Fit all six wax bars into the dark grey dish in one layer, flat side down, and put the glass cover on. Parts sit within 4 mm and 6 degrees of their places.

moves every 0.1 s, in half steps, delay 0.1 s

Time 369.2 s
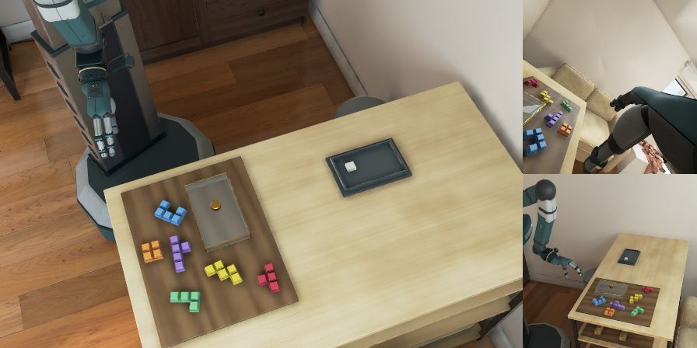C559 R410779449511588453511452413096t515488623i521606624m504606625e402663469

hold
B500500504
B500500515
B500500530
B500500545
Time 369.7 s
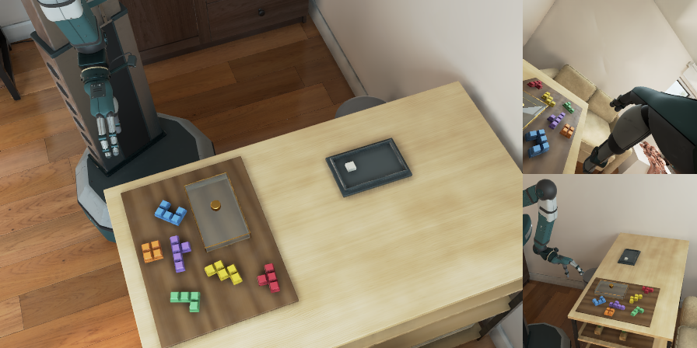C559 R413779450512588454513452413096t515488623i521606624m504606625e404663470

R502500502 B500500556
B500500564
B500500570
B500500572
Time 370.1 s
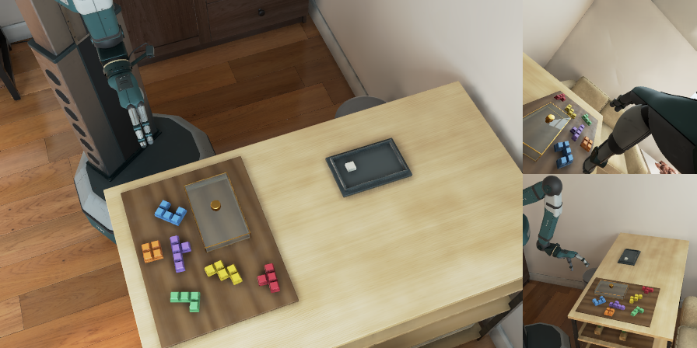C559 R431779457520588456528452417096t515488623i521606624m504606625e418663475

B500500571
B500500566
B500500557
B500500546
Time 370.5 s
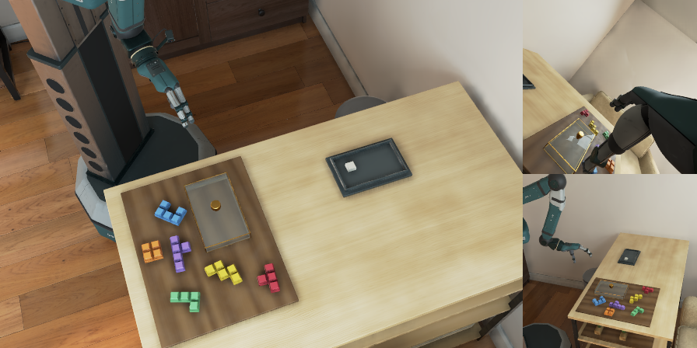C559 R451779470529588461545452424096t515488623i521606624m504606625e434663484

B500500534
B500500519
R500500498 B504500506
B515500500
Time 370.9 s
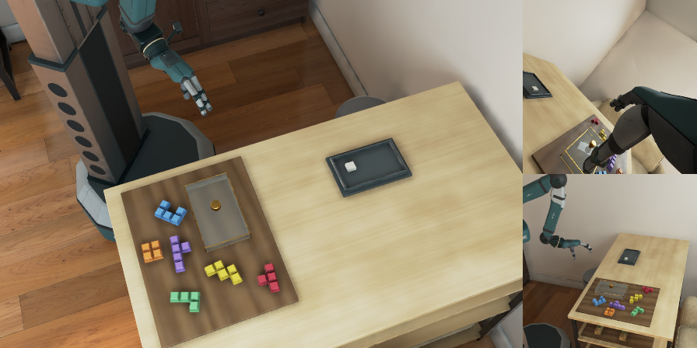C559 R458779477532588464551452429096t515488623i521606624m504606625e442663490

B530500498
B541500499
B543500499
B535500499
